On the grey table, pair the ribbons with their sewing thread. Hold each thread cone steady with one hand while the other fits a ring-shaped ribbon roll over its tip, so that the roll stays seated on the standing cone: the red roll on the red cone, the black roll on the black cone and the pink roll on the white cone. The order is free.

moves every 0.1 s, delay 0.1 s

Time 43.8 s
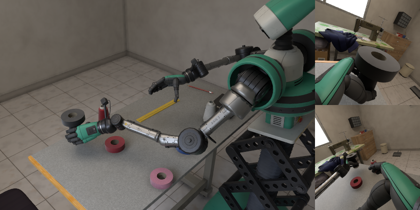C532 R508667532457557430411488544096t515483620i521610621m504611623r488612619l472610599e618648607 L408695504435551556569511571048t515486624i521425626m504421625r488421622l472426609e534670455

L481514495499497500500
L488516497
L495517499500498500500
L499516499
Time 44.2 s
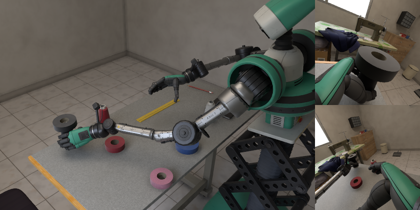C532 R508667532457557430411488544096t515483620i521610621m504611623r488612619l472610599e618648607 L401700502433551554567511573048t515486624i521425626m504421625r488421622l472426609e529667465

L501513500
L501510501
L501506501
hold
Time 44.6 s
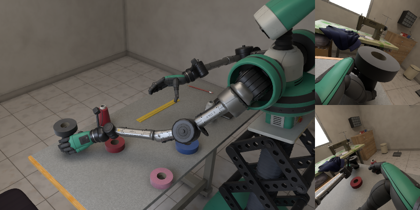C532 R508667532457557430411488544096t515483620i521610621m504611623r488612619l472610599e618648607 L401706502432551553566511574048t515486624i521425625m504421625r488421622l472426609e529667469

hold
hold
R498501507500499500500 L500501500500500500500t500492499i500504499m501503499r500501500
R495502515501498501500e502488507 Lt499500500i499500500m500501500r499500500
R492504525501497501500 Lt500501500i500499500m500499500r500499500l500499500
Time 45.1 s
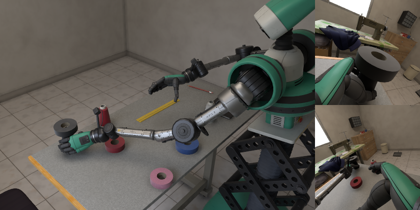C532 R508667534458557429411487543096t515483620i521610621m504611623r488612619l472610599e618648607 L401706502432551553566511574049t516487624i521425625m504421625r488421622l472426609e529667469

R490505531501495501500 Lt500501500i500498500m499498500r500498500l500498500
R488507536501494501500 Lt500502500i500498500m500497500r500497500l500497500
R487506539501494502500 Lt499502500i500497500m500497500r500497500l500496500
R488505536501494502500 Lt499508500i500490500m500492500r500492500l500488500
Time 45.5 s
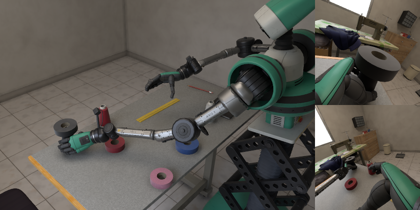C532 R504670546462557427408485537096t515483620i521610621m504611623r488612619l472610599e619638611 L401706502432551553566511574054t516489624i521422625m504418625r487418622l472424609e529667469

R489504532501495502500 Lt499512500i500485500m500488500r500487500l500485499
R491502526501497501500 Lt500513500i500484500m500487500r500487500l500485497
R494501520501498501500 L501499499t500508500
R497501511 L504499496l500495498
